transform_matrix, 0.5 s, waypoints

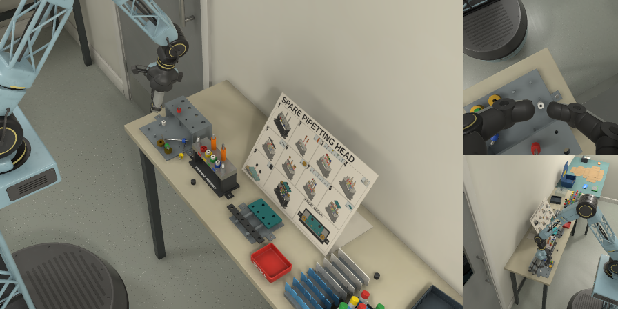R 586 86 120, -22 22 -95, 51 86 8, 15, tips 0 -20 158, 30 124 157, 0 18 161, -30 124 158. Base. Camera -86 -1351 1509, 39 57 -72, 82 -57 0
matrix: -0.834 0.508 -0.216 0.586 0.466 0.858 0.216 0.086 0.295 0.079 -0.952 0.120; gripper: 0.015; thumb: 0.000 -0.020 0.158; index: 0.030 0.124 0.157; middle: 0.000 0.018 0.161; ring: -0.030 0.124 0.158
base: 0.000 0.000 0.000

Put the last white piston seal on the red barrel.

matrix: -0.960 0.280 -0.016 0.611 0.278 0.959 0.062 0.087 0.033 0.055 -0.998 0.110; thumb: 0.000 -0.021 0.158; middle: 0.000 0.018 0.160; ring: -0.030 0.125 0.157
